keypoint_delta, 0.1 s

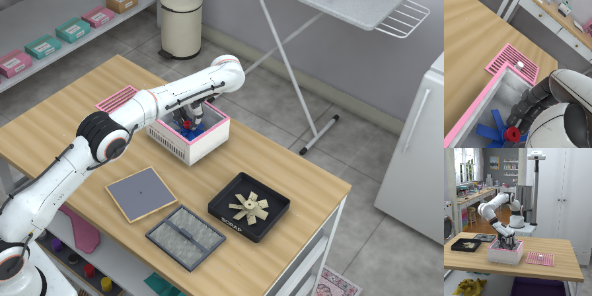R -38 1249 1332, 2 100 0, -74 1 68, 20, tips 21 45 177, 34 87 178, 9 86 178, -14 57 94, -30 56 84. Base. Camera 1318, 4 71 70, 100 -6 0

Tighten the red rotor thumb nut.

R501501500487500511507500487t500503499i499498499m500499499r500500499l500500500
